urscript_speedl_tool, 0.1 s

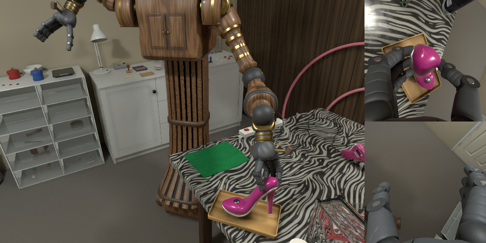R -548 196 1143, -43 73 -53, -90 -29 33, 126, tips 0 -75 145, 23 74 147, 0 74 147, -23 74 147. L 251 614 685, 0 87 -50, -72 -35 -61, 40, tips 0 29 144, 23 -25 146, 0 -29 146, -23 -25 146. Camera 1520, -2 47 88, 100 5 0

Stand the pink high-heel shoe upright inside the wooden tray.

speedl(in_tool([-0.001, 0.001, 0.000, 0.00, 0.00, 0.00]), a=5) # right
rq_move(0) # right
set_thumb([0.000, 0.000, 0.000]) # right
set_index([0.000, 0.000, 0.000]) # right
set_middle([0.000, 0.000, 0.000]) # right
set_ring([0.000, 0.000, 0.000]) # right
speedl(in_tool([-0.001, 0.001, 0.000, 0.00, 0.00, 0.00]), a=5) # left
rq_move(204) # left
set_thumb([0.000, 0.000, 0.000]) # left
set_index([0.000, 0.000, 0.000]) # left
set_middle([0.000, 0.000, 0.000]) # left
set_ring([0.000, 0.000, 0.000]) # left
